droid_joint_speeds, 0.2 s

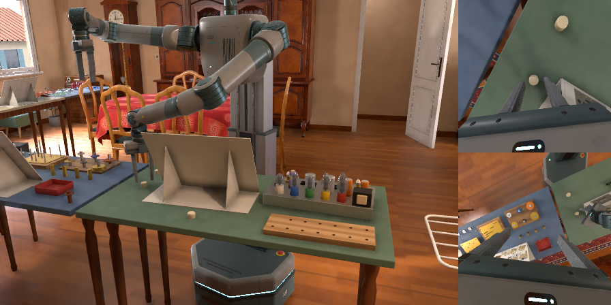R joints 106 71 -94 108 -81 99 -127, 519 -462 1236, 0 0 -100, 26 97 0, 128. L joints 65 -3 -102 72 68 -73 139, 536 -127 838, -1 0 -100, -85 53 1, 52. Torso joints 880. Base. Camera 1522 1029 1394, -78 -56 -29, -58 81 -2

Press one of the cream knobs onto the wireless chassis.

[0.00, 0.00, 0.00, 0.00, 0.00, 0.00, 0.00, 0.00, -0.09, -0.04, -0.01, -0.17, -0.05, 0.07, -0.09, 0.59, 0.001, 0.000, 0.000, 0.00]
